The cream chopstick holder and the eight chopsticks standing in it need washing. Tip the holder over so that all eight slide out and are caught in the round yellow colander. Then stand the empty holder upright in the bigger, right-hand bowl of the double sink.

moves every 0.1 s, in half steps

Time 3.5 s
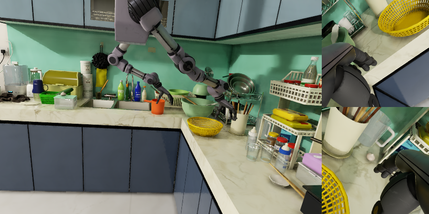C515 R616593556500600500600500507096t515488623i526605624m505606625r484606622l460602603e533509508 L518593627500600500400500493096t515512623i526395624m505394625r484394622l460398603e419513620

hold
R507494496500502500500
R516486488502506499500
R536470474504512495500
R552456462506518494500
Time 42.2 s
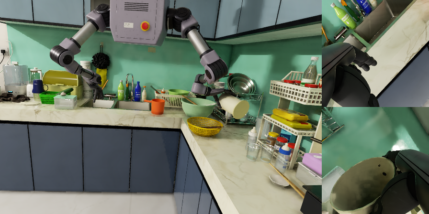C515 R619569571568572486573435520096t515496625i527617615m505613623r484610620l460605601e573514496 L389593613500600500482500402096t515512623i526395624m505394625r484394622l460398603e371513516

R505488558534512503500t502544500i505491504m499480503r497492502
R506486560534512503500i505491504m499480503r497492502
R505484558534512503500i505491504m499480503r498490503
R501484560536514502500i505491504m499480503r498490503
R501480560536514502500i505491504m499480503r497490503
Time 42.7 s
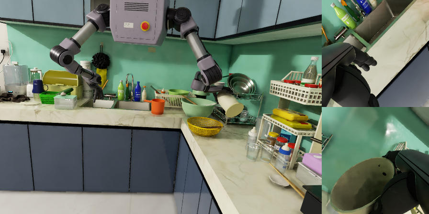C515 R620565587566575503575435490096t515496625i527617616m505613623r484610620l460605601e571521507 L389593613500600500482500402096t515512623i526395624m505394625r484394622l460398603e371513516

R501480560534512503500i505491504m499480503r497492502
R502476562536512502500i505491504m499480503r497492502
R501474563536512502500i505491504m499480503r497492502
R500474561535512504500i505491504m499480503r497491503
R501472560535512504500i505491504m499480503r497490503
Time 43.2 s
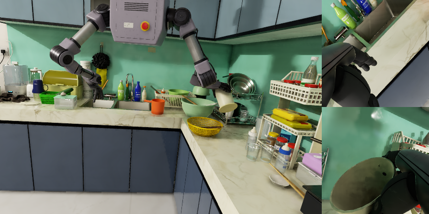C515 R621559604564574520574445461096t515496625i527617616m505613623r484610620l460605601e569526520 L389593613500600500482500402096t515512623i526395624m505394625r484394622l460398603e371513516

R501468560534512503500i505491504m499480503r497491503
R498468562537512503500i505491504m499480503r497492502
R497466560535510504500i505491504m499480503r497492502
R497464560535510504500i505491504m499480503r497492502
R496460559535512504500i505491504m499480503r497491502
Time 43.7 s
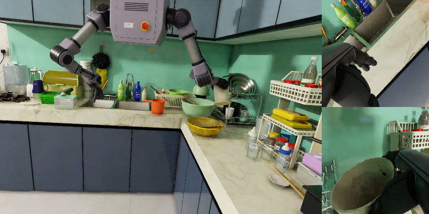C515 R620550620565567537570465438096t515496625i527617616m505613623r484610620l460605601e567529534 L389593613500600500482500402096t515512623i526395624m505394625r484394622l460398603e371513516

R496460559535512504500i505491504m499480503r497490503
R496456559535512504500i505491504m499480503r497489503
R496454559535512504500i505491504m499480503r497489503
R494454555534510505500i505491504m499480503r497490503
R493456551531510505500i505491504m499480503r497490503
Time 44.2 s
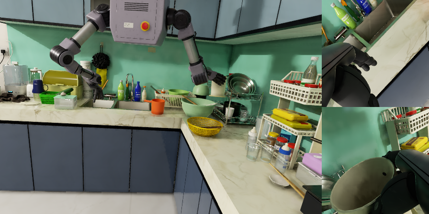C515 R619538636567556549564491424096t515496625i527617616m505613623r484610620l460605601e565528550 L389593613500600500482500402096t515512623i526395624m505394625r484394622l460398603e371513516

R496466540524508504500i505491504m499480503r497490503
R497478525515504502500t502543500i505491504m499480503r497491502
R498488513509502499500i505491504m499480503r497491502
Ri505491504m499480503r497490503
R498500501500500500500i505491504m499480503r497488503
